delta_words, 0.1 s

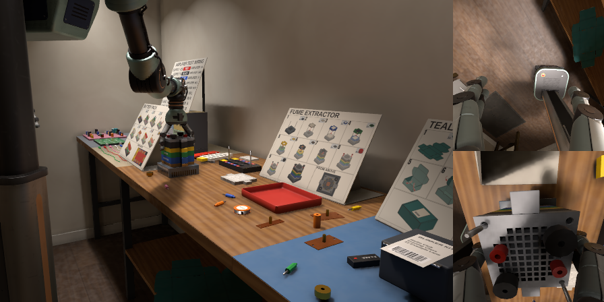R -201 233 1414, 0 100 0, 85 0 52, 111, tips 0 -64 147, 12 64 147, -12 64 147. L -758 129 1278, 0 100 0, 99 0 -14, 126, tips 0 75 145, 12 -74 147, -12 -74 147. Base. Camera 350, 0 18 98, 100 0 0

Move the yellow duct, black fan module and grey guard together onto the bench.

R right 0 tipaway 0 close 11t500502500i500498500m500498500 L right 0 tipaway 0 B500500500
